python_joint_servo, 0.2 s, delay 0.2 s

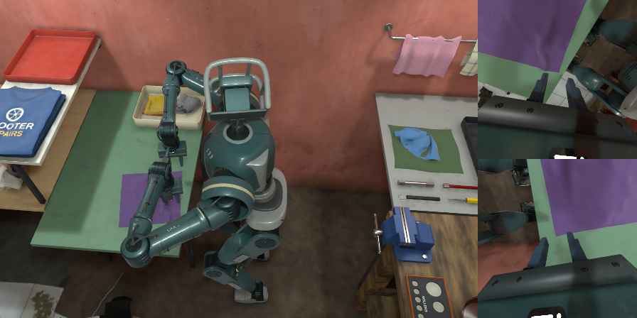R joints 93 34 -97 131 89 -85 -4, 303 -89 916, 0 0 -100, 98 18 0, 37. L joints 86 38 -89 134 89 -89 21, 285 96 921, -4 -3 -100, -97 -25 5, 36. Torso joints 365. Base. Camera -60 918 2274, 6 -61 -79, -100 -8 -1
right.servo_j([1.628, 0.599, -1.687, 2.286, 1.550, -1.481, -0.067])
right.gripper.move(0.037)
left.servo_j([1.508, 0.660, -1.553, 2.343, 1.558, -1.553, 0.363])
left.gripper.move(0.036)
torso.move(0.365)
base.move(0.000, 0.000, 0.000)

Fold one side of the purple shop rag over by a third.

right.servo_j([1.636, 0.576, -1.672, 2.244, 1.570, -1.489, -0.090])
left.servo_j([1.529, 0.602, -1.564, 2.308, 1.532, -1.584, 0.320])
